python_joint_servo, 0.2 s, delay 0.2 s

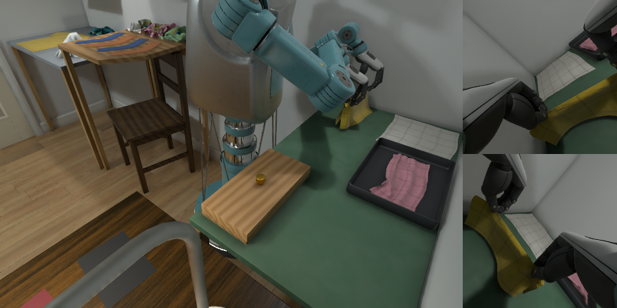R joints 62 -4 -87 103 14 -111 94, 395 86 110, 7 -2 -100, 99 -7 7, 0, tips 12 36 125, 17 49 125, 4 50 125. L joints 10 15 -1 129 18 -88 4, 451 237 111, 7 -3 -100, -98 16 -8, 0, tips 15 -43 122, 21 -55 124, 4 -53 123. Torso joints 292. Base. Camera 308 -907 552, -28 75 -60, 94 35 -1
right.servo_j([1.083, -0.068, -1.526, 1.797, 0.243, -1.930, 1.644])
right.gripper.move(0.000)
right.move_thumb(0.012, 0.036, 0.125)
right.move_index(0.017, 0.049, 0.125)
right.move_middle(0.004, 0.050, 0.125)
left.servo_j([0.176, 0.259, -0.017, 2.260, 0.306, -1.543, 0.067])
left.gripper.move(0.000)
left.move_thumb(0.015, -0.043, 0.122)
left.move_index(0.021, -0.055, 0.124)
left.move_middle(0.004, -0.053, 0.123)
torso.move(0.292)
base.move(0.000, 0.000, 0.000)

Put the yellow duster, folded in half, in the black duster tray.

right.servo_j([1.194, 0.002, -1.550, 1.886, 0.311, -1.950, 1.682])
right.move_thumb(0.017, 0.061, 0.116)
right.move_index(0.020, 0.035, 0.120)
right.move_middle(0.005, 0.044, 0.121)
left.servo_j([0.249, 0.220, -0.071, 2.264, 0.264, -1.566, 0.094])
left.move_thumb(0.017, -0.055, 0.117)
left.move_index(0.020, -0.045, 0.120)
left.move_middle(0.004, -0.052, 0.123)
torso.move(0.291)
